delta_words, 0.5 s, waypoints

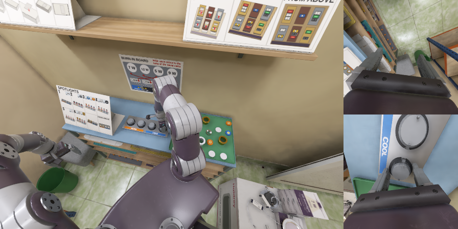R -66 774 467, 1 100 0, -21 0 98, 62. L -568 682 210, 0 100 0, -74 0 -67, 94. Base. Head -42 53. Camera 812, 0 80 60, 100 0 0

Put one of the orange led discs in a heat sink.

R right 2 up 27 near 1 L right 0 tipaway 0 B500500500 E501500
